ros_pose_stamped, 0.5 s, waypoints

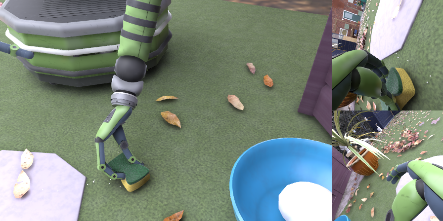R 656 -154 306, 53 74 -41, 79 -61 -8, 118, tips 15 -28 141, 23 110 144, 6 110 144. L 695 46 28, 55 24 -80, -45 89 -4, 42, tips 15 -8 146, 24 -65 145, 6 -64 145. Camera 1163 49 559, -77 16 -61, 22 97 -3
right_pose: {position: {x: 0.6558, y: -0.1541, z: 0.3064}, orientation: {x: -0.764, y: -0.350, z: -0.470, w: 0.269}}
right_gripper: {position: 0.1181}
right_thumb: {thumb_x: 0.0151, thumb_y: -0.0277, thumb_z: 0.1408}
right_index: {index_x: 0.0232, index_y: 0.1102, index_z: 0.1438}
right_middle: {middle_x: 0.0062, middle_y: 0.1104, middle_z: 0.1438}
left_pose: {position: {x: 0.6954, y: 0.0459, z: 0.0275}, orientation: {x: -0.227, y: 0.921, z: 0.056, w: 0.313}}
left_gripper: {position: 0.0420}
left_thumb: {thumb_x: 0.0149, thumb_y: -0.0076, thumb_z: 0.1459}
left_index: {index_x: 0.0238, index_y: -0.0653, index_z: 0.1449}
left_middle: {middle_x: 0.0064, middle_y: -0.0638, middle_z: 0.1448}

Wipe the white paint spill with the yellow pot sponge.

right_pose: {position: {x: 0.6555, y: -0.1540, z: 0.3064}, orientation: {x: -0.764, y: -0.350, z: -0.470, w: 0.269}}
left_pose: {position: {x: 0.7081, y: 0.0197, z: 0.0335}, orientation: {x: -0.229, y: 0.920, z: 0.049, w: 0.314}}
left_gripper: {position: 0.0255}
left_thumb: {thumb_x: 0.0149, thumb_y: -0.0112, thumb_z: 0.1460}
left_index: {index_x: 0.0232, index_y: -0.0603, index_z: 0.1436}
left_middle: {middle_x: 0.0063, middle_y: -0.0604, middle_z: 0.1437}
